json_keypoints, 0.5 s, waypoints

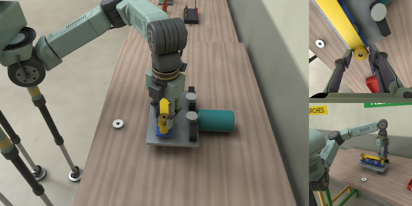R 695 -180 152, 0 0 -100, 85 -53 0, 40. Base. Camera 708 -646 670, -6 70 -71, 100 7 -1
{"arm": {"points": [695.5, -179.3, 272.5, 669.7, -163.6, 152.5, 720.6, -195.7, 152.4]}, "base": [0.0, 0.0, 0.000]}

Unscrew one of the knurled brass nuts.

{"arm": {"points": [695.4, -179.5, 272.6, 696.5, -149.9, 152.5, 694.2, -210.0, 152.8]}, "base": [0.0, 0.1, 0.000]}
